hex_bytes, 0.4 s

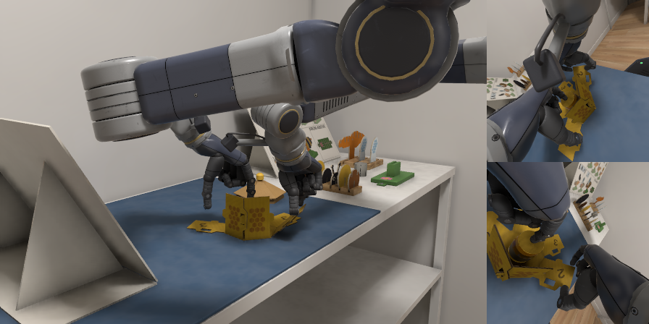R 110 284 865, 18 98 -5, 27 0 96, 29, tips 16 17 107, 16 77 108, 6 45 63, -10 42 56, -22 42 51. L -29 260 876, 1 100 1, -89 2 -45, 54, tips 15 0 125, 15 -93 126, 7 -44 74, -10 -40 66, -21 -39 59. Base. Camera 340, 0 21 98, 100 0 0

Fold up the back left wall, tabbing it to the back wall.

7B98088247EB8C57E5A427F17E18277F381B8348007F384E8037F08287FB7F38288008008008008008007638008008007F7812802800800800800800800800800800800800800
